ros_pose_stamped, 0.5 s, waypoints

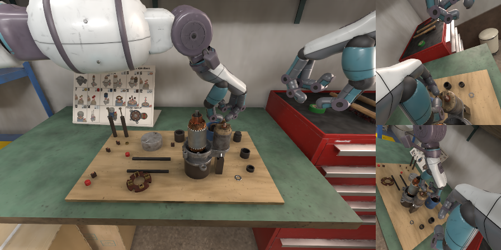R 570 -240 297, 0 0 -100, 84 54 0, 7, tips 24 39 134, 26 78 136, 9 54 93. L 676 -89 197, 1 7 -100, -44 89 5, 0, tips 24 -45 134, 27 -72 136, 9 -54 93. Base. Camera 256 2 436, 86 2 -52, 2 -100 0
right_pose: {position: {x: 0.5695, y: -0.2396, z: 0.2971}, orientation: {x: 0.482, y: 0.876, z: 0.001, w: 0.001}}
right_gripper: {position: 0.0066}
right_thumb: {thumb_x: 0.0241, thumb_y: 0.0390, thumb_z: 0.1335}
right_index: {index_x: 0.0262, index_y: 0.0776, index_z: 0.1357}
right_middle: {middle_x: 0.0088, middle_y: 0.0543, middle_z: 0.0925}
left_pose: {position: {x: 0.6764, y: -0.0894, z: 0.1974}, orientation: {x: -0.228, y: 0.973, z: 0.031, w: 0.013}}
left_gripper: {position: 0.0000}
left_thumb: {thumb_x: 0.0235, thumb_y: -0.0448, thumb_z: 0.1336}
left_index: {index_x: 0.0267, index_y: -0.0724, index_z: 0.1364}
left_middle: {middle_x: 0.0087, middle_y: -0.0543, middle_z: 0.0927}
base: {forward: 0.0000, left: 0.0000, turn_left: 0.000}

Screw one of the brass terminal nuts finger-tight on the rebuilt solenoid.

right_pose: {position: {x: 0.5702, y: -0.2393, z: 0.2968}, orientation: {x: 0.482, y: 0.876, z: 0.001, w: 0.000}}
right_thumb: {thumb_x: 0.0242, thumb_y: 0.0390, thumb_z: 0.1335}
right_index: {index_x: 0.0260, index_y: 0.0775, index_z: 0.1356}
right_middle: {middle_x: 0.0088, middle_y: 0.0544, middle_z: 0.0927}
left_pose: {position: {x: 0.6764, y: -0.0926, z: 0.1941}, orientation: {x: 0.182, y: 0.983, z: 0.034, w: -0.005}}
left_thumb: {thumb_x: 0.0251, thumb_y: -0.0514, thumb_z: 0.1299}
left_index: {index_x: 0.0279, index_y: -0.0652, index_z: 0.1320}
left_middle: {middle_x: 0.0087, middle_y: -0.0539, middle_z: 0.0865}
base: {forward: -0.0001, left: 0.0000, turn_left: 0.000}
